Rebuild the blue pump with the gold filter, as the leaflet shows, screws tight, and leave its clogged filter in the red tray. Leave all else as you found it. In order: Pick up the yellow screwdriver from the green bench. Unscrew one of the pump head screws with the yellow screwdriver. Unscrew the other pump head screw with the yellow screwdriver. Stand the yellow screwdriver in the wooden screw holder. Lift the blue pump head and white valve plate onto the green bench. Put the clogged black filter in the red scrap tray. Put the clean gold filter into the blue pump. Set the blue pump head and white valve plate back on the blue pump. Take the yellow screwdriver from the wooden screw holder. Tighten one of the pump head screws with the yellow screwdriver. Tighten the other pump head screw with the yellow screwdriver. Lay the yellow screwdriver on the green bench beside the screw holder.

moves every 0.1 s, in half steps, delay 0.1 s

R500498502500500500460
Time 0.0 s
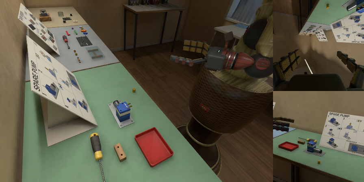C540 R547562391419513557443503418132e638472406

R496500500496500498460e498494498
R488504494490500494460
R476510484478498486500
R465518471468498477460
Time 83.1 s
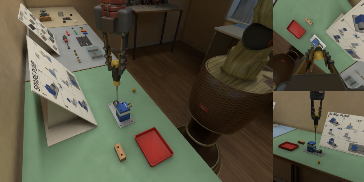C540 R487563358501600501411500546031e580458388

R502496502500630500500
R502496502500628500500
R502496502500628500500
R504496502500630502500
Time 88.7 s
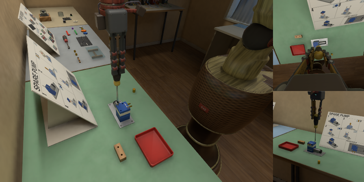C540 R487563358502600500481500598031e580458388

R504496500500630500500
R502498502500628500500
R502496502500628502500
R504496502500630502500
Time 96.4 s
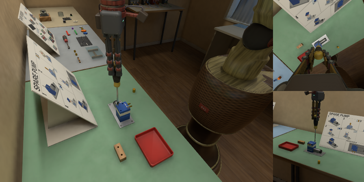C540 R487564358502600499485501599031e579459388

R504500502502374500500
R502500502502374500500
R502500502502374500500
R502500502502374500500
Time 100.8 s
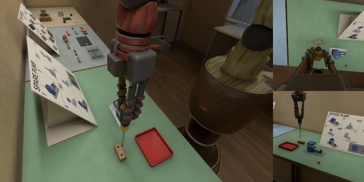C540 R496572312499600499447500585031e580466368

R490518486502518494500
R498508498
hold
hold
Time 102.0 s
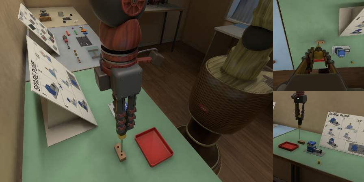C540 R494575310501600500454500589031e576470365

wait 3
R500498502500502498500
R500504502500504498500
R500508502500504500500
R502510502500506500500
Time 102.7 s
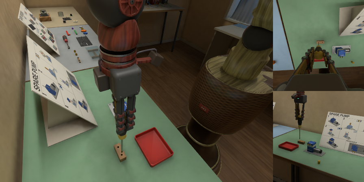C540 R494576310502600501455500589031e575471365

R502508500500506500500
R502508502500506500500
R500508502500508500500
R500508504500500500500
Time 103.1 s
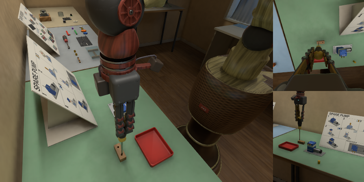C540 R494578309502600501459500591031e575472364

R500508504500488500500
R502508504500478500500
R502508502500476500500
R502508502500488500500
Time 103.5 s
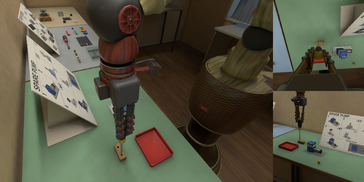C540 R494581310502600501451500587031e574472364

R502508502500506500500
R502508504500516500500
R502508504498516500500
hold
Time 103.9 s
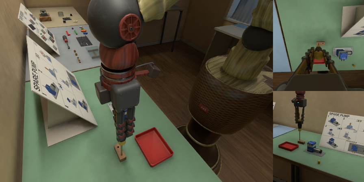C540 R494583309502600501454500589031e574473363

hold
R500496502
hold
hold
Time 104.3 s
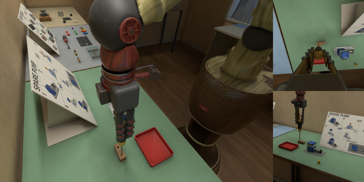C540 R494584309502600501456500590031e574473363

R502498504500502500525
hold
hold
hold
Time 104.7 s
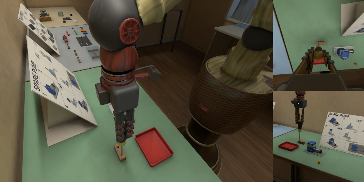C540 R494584309502600501457500590031e574473363

R500496502
R500496502
hold
hold
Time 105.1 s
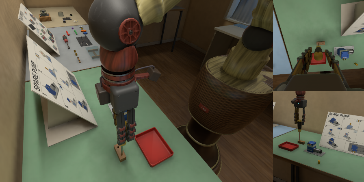C540 R494584309502600501457500590056e574473363

hold
hold
R502484504500500500508
R502470504
R500450508498500502500
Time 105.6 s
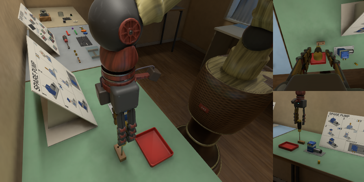C540 R494583310502600501457500590056e574472364

R500442516496498506500
R497442536490498516500
R499454558486498526500
R498470580483498530500
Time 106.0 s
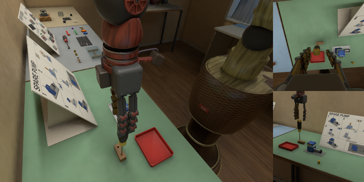C540 R494573314495600496456501590064e582463372

R498488590485498530500
R496516594492498522500
R496540592498498512500
R496560588504498498500
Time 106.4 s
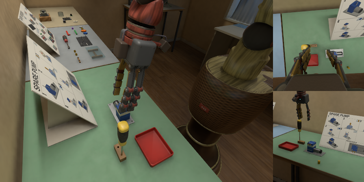C540 R493573331477597487455501589064e591456383

R498572582510498488500
R501582574512498478500
R503588568514500474500
R503590558512500474500
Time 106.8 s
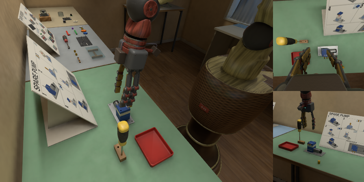C540 R493588347487599493453500588064e581463384

R503588550510500480500
R503584534508498486500
R504572518
R504550506502500498500
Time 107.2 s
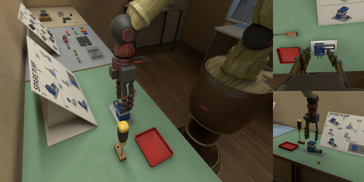C540 R492606356500600500453500588064e569473383

R504528500
R502508500
hold
hold
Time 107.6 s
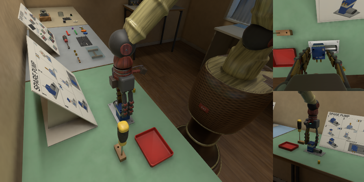C540 R493612356501600500453500588064e568475382

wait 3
R502498498
hold
hold
R502496500
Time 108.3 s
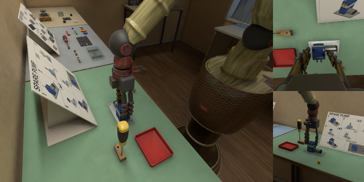C540 R493612355501600500453500588064e568475382

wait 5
R502498502
hold
R500500502
R500500502
Re500514500
hold
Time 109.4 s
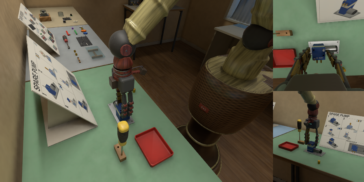C540 R492613356501600500453500588064e568476382

hold
hold
hold
R502496500500500502460
R502496500500500502460
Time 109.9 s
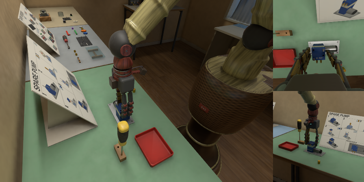C540 R492613356500600500453500588064e568476382

R502496502500500500460
R502498502
R502498502500500500460
R502498500500500500460
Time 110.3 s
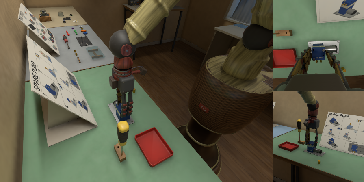C540 R492613356500600500453500588048e568476382

R502496500500500500490
R502496500500500500490
R502496500500500500490
hold
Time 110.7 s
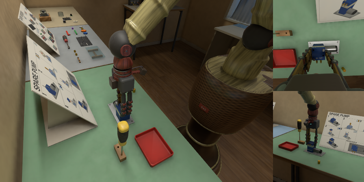C540 R492613356500600500453500588047e568476382

hold
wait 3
R502492502
R502488500
R502486500
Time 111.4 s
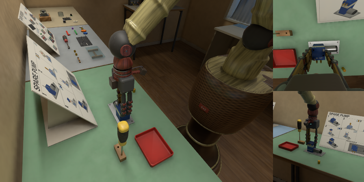C540 R492613356500600500453500588047e568475382

R502486500
hold
hold
hold
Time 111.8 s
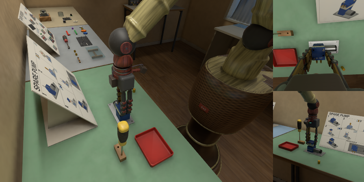C540 R492611356500600500453500588047e569475383

hold
R502490500
R502482500
R506470500
R514464502
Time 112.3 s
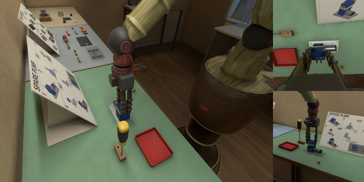C540 R492609356500600500453500588047e570473383

R538466503
R560474503
R582486504
R590498504
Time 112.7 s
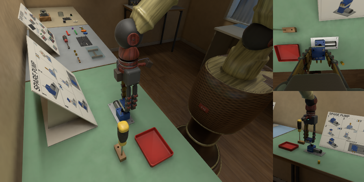C540 R500604356500600500453500588047e578467384

R580520504
R558542503
R530564503
R510576502
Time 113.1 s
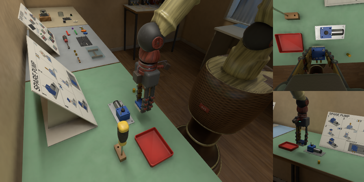C540 R515610357500600500453500588047e581466384

R504570502
R502552502
R502528502
R504514502
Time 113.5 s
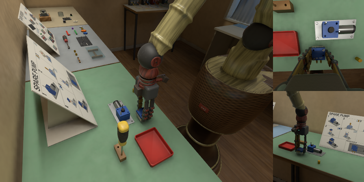C540 R515623356501600500453500588047e576473381

hold
hold
hold
R500498500500500500511
hold
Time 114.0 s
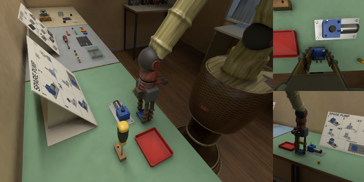C540 R515625357500600500453500588047e575473381

hold
hold
hold
hold
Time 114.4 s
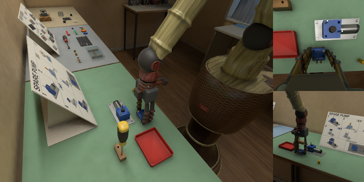C540 R515625356500600500453500588058e575473381

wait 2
R502486502
R502472502
R498450502498496502500
R492436502498488500500
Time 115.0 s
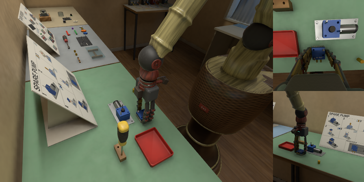C540 R515621356500600500453500588058e578471382

R474426499500470500500
R458430499502452500500
R440440499500434500500
R434456501500422498500
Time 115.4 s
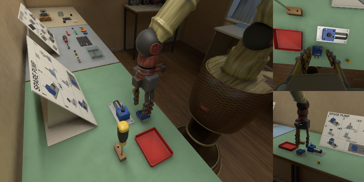C540 R509608356499600500433500574058e579466384

R430480501500420500500
R434498499500424500500
R452510499500440500500
R468508499500458502500
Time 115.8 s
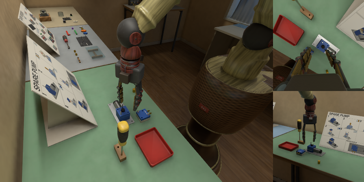C540 R495605356501600500404501529058e572471384

R486504502500478502500
hold
hold
hold
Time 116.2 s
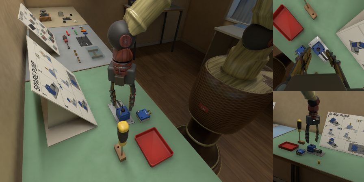C540 R492606356501600500401501515058e570472383

hold
R502504500500500502468
R502510500
R504518500
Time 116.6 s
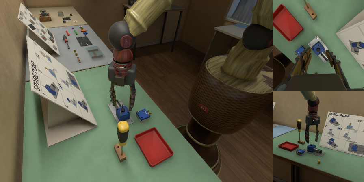C540 R492607356500600500401500515057e570473383

R504520502
R504522502
R502520502
R500516500
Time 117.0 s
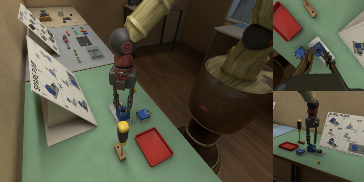C540 R492612356500600500401500515027e568475382

R502508500
R502502500
hold
hold
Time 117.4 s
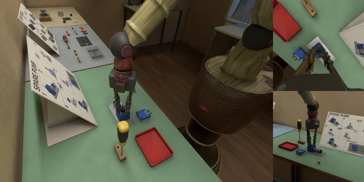C540 R492614356500600500401500515026e568476382

hold
R502496502500500500485
hold
hold
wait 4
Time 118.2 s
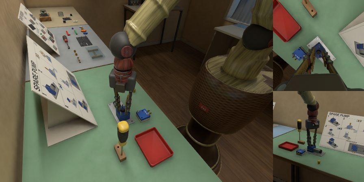C540 R492614356500600500401500515019e568476382

hold
hold
hold
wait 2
R502486500
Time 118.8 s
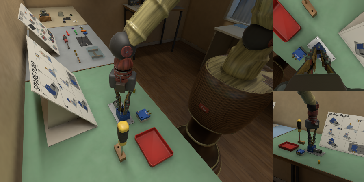C540 R492614356500600500401500515014e568476382

R502472500
R504452498498500502500
R510442492498500504500
R522440474494500512500
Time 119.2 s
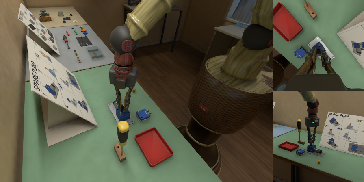C540 R493606355498600499401498515014e572471383

R537450457490500522500
R553464439487500528500
R563474427486500526500
R568490421490500516500
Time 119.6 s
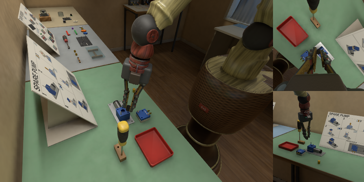C540 R502599344481598492403483516014e587462383

R567506423494500502500
R567522425502500488500
R565532429508500478500
R559540439513500472500
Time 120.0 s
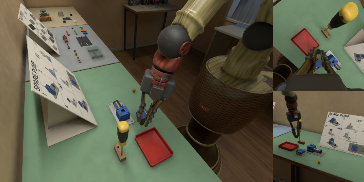C540 R516602329485599493402487517014e590463376

R551544451513498472500
R533536469508500480500
R518526486504500490500
R508512498502500496500
